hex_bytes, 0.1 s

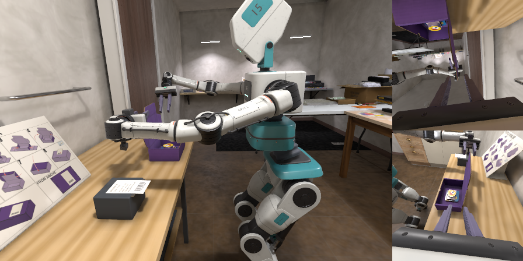R -195 207 1215, -2 70 -71, -100 5 8, 34. L -250 167 908, 8 0 100, -100 3 8, 41. Base. Camera 1206, -1 27 96, 100 4 0

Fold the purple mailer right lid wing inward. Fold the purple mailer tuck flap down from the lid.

800800800800800800BB28067FE7F8800800800ADB800800800
